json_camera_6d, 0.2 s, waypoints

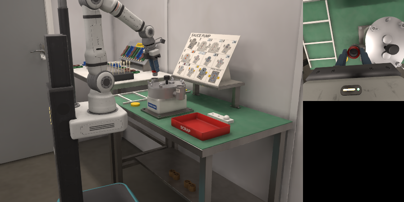R 22 -186 1782, 23 89 39, 52 23 -82, 38. Base. Camera 529, -2 -96 -27
{"arm": {"position": [0.022, -0.186, 1.782], "rotation": [0.823, -0.390, 0.412, 0.520, 0.228, -0.823], "gripper": 0.038}, "base": [0.000, 0.000, 0.000]}

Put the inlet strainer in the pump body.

{"arm": {"position": [0.021, -0.175, 1.781], "rotation": [0.826, -0.384, 0.412, 0.517, 0.225, -0.826], "gripper": 0.029}, "base": [0.000, 0.000, 0.000]}
